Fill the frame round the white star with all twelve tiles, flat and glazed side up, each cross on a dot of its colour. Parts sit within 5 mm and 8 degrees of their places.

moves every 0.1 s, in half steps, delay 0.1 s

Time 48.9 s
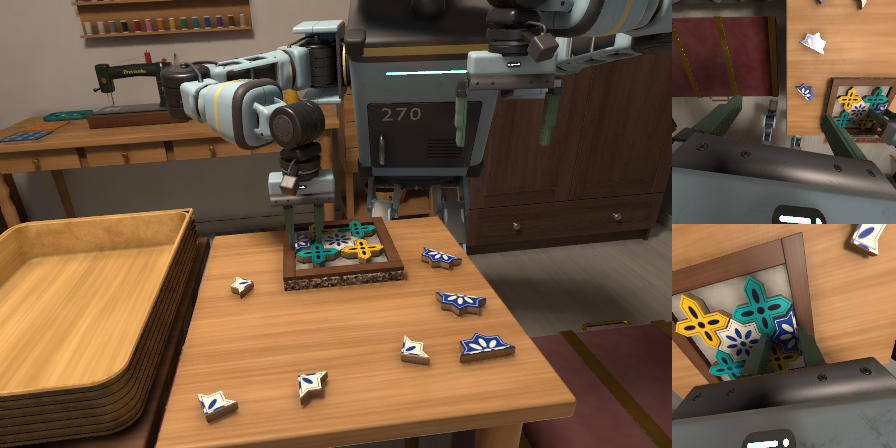C526 R480600437500600500400500491044e422538487 L559552419500600500401500512110e629513447

hold
R499494499
R497482497501500501500
R487474488501506501494
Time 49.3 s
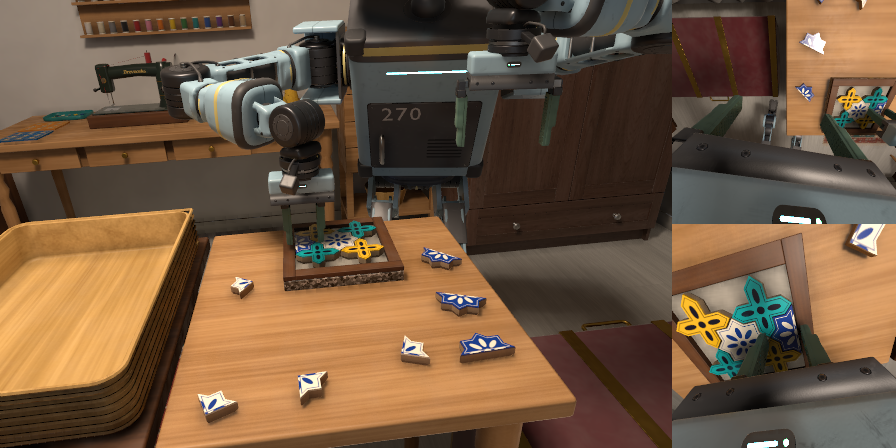C526 R480600437500600500400500491045e422538487 L559552419500600500401500512110e629513447

R471474470500514500500
R453482454500522500500
R440492438500530500500e503490497
R434504433500534500500
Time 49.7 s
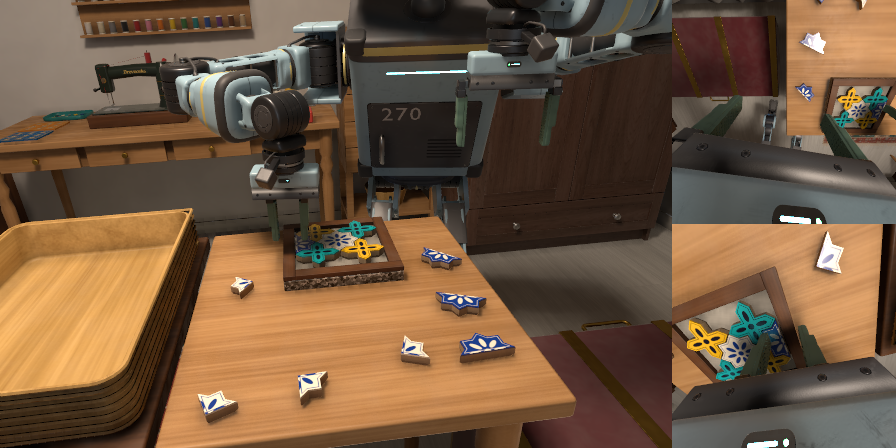C526 R472595429500600500400500504039e422536487 L559552419500600500401500512110e629513447

R434514433500536500500
R441522440500536500500
R450524448499534501500
R460524458499528501500
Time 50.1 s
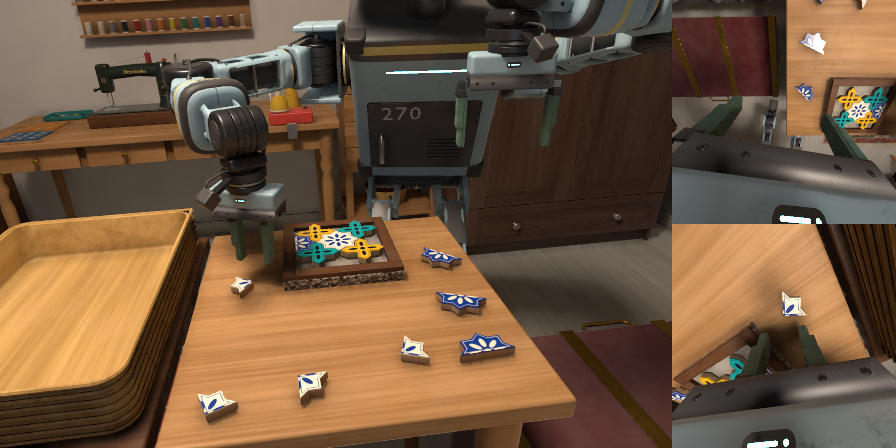C526 R459598415501600501405500530039e425537484 L559552419500600500401500512110e629513447

R471520470499522501500
R482516481499514501500
R493514490
R499510499
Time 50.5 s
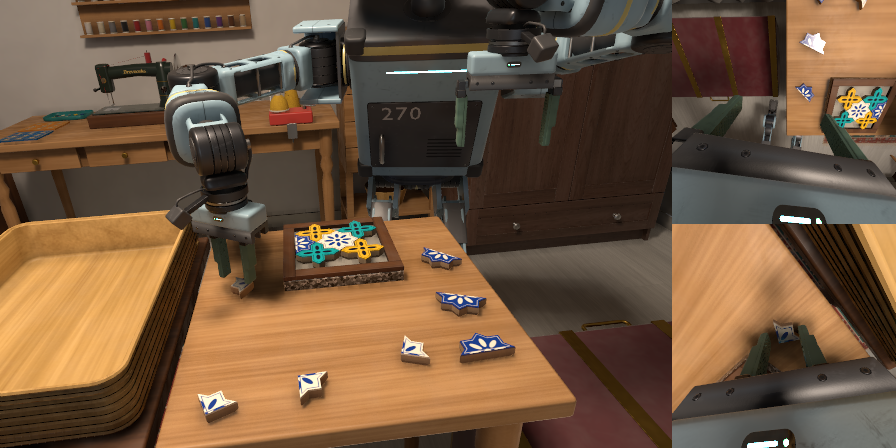C526 R453602410500600501410500543039e428539481 L559552419500600500401500512110e629513447

R500506500
R500504500
hold
hold
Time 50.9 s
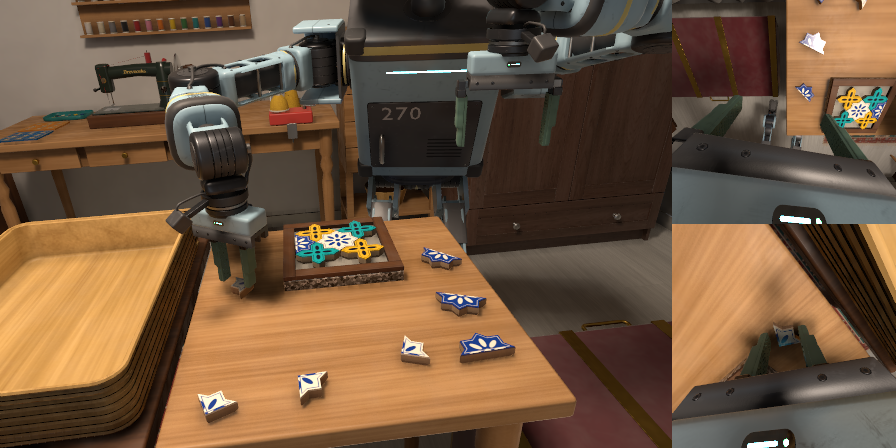C526 R453603410500600500410500543039e428540481 L559552419500600500401500512110e629513447

hold
R499508501500504500500
R499516501500506500500
R499518501
R500514500
